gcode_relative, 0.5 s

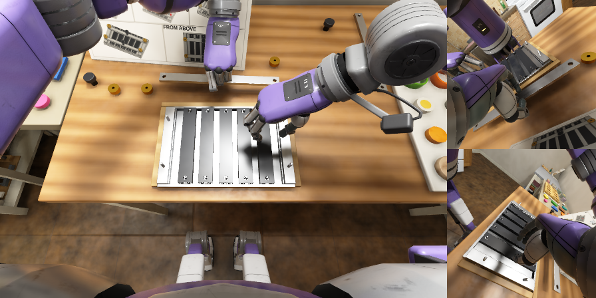R 306 -94 75, 0 0 -100, 1 100 0, 33, tips 15 23 125, 24 70 126, 6 71 126, -10 40 66. L 463 17 35, 0 0 -100, 100 -6 0, 9, tips 18 -30 107, 18 -62 108, 6 -45 63, -10 -42 56. Base. Head 0 69. Camera 132 0 435, 36 0 -93, 0 -100 0

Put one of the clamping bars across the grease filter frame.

T1 G91 G1 X0.0 Y-0.1 Z1.5 A0.0 B0.0 C0.0 S33.0
T2 G91 G1 X0.1 Y0.0 Z26.2 A0.0 B0.0 C0.0 S0.0
